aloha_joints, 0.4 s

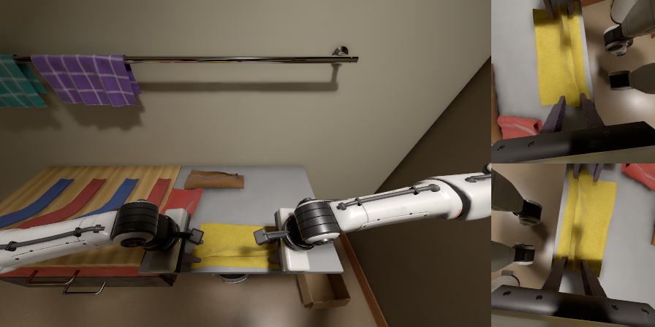R joints 82 37 -108 129 59 -68 7, 343 -77 784, 17 18 -97, 98 1 18, 37. L joints 52 53 -76 134 54 -81 -12, 341 145 784, 18 -17 -97, -98 -1 -18, 37. Torso joints 326. Base. Head 0 42. Camera 153 0 1302, 74 0 -67, 0 -100 0
[0.912, 0.927, -1.334, 2.332, 0.950, -1.406, -0.216, 0.29, 1.433, 0.650, -1.879, 2.251, 1.027, -1.187, 0.122, 0.29, 0.326, 0.000, 0.000, 0.000, 0.002, 0.733]

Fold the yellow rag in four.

[0.951, 0.885, -1.309, 2.257, 1.083, -1.444, -0.258, 0.39, 1.450, 0.635, -1.846, 2.172, 1.189, -1.171, 0.025, 0.39, 0.326, 0.000, 0.000, 0.000, 0.001, 0.733]
